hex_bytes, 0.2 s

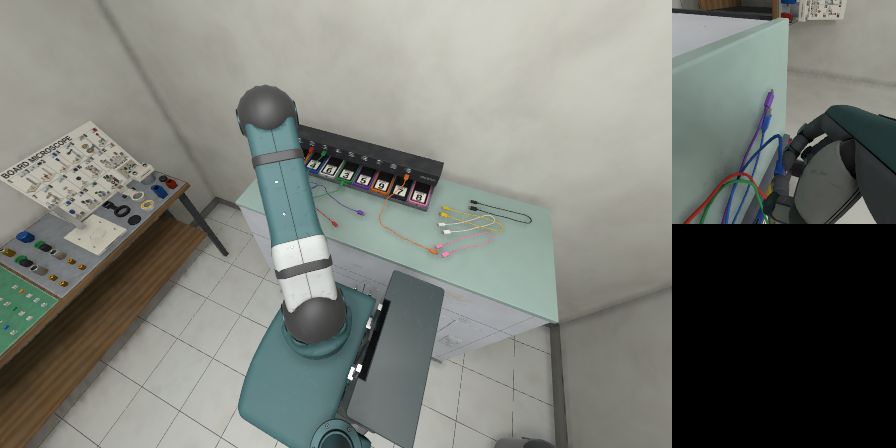R -173 724 674, 36 61 70, -89 0 46, 1, tips 17 34 106, 20 56 108, 6 44 63. Base. Head -66 55. Camera 784, 0 82 57, 100 0 0

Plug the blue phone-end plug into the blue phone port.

5FE8407527926397C6FFF800800800800800800800800800800800800800800
